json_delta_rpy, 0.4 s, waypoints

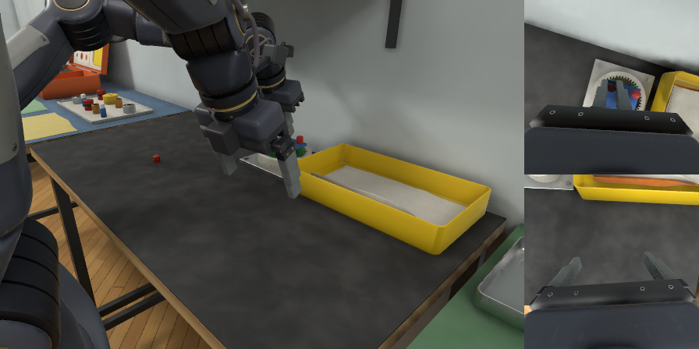R 402 -165 921, 38 3 -93, 9 -100 0, 110. L 666 22 889, 42 5 -91, 15 -99 1, 14. Base. Camera 60 -515 1144, 64 65 -41, 71 -71 -1

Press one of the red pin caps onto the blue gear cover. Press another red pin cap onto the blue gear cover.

{"right": {"position": {"x": -0.2, "y": 0.0, "z": 0.1}}, "left": {"position": {"x": 0.6, "y": 0.9, "z": -6.2}, "rotation": {"roll": 0.1, "pitch": 0.1, "yaw": 0.0}, "grip": 0.00}}
